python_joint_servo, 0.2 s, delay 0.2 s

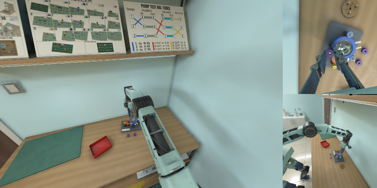R joints -18 68 -4 42 3 69 66, 688 195 883, 0 0 -100, -77 -64 0, 23. Torso joints 376. Base. Camera 9 130 1536, 85 -5 -52, -6 -100 0
arm.servo_j([-0.311, 1.190, -0.062, 0.739, 0.061, 1.213, 1.148])
arm.gripper.move(0.023)
torso.move(0.376)
base.move(0.000, 0.000, 0.000)

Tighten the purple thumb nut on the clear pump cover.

arm.servo_j([-0.366, 1.194, -0.212, 0.750, 0.210, 1.212, 1.997])
arm.gripper.move(0.000)
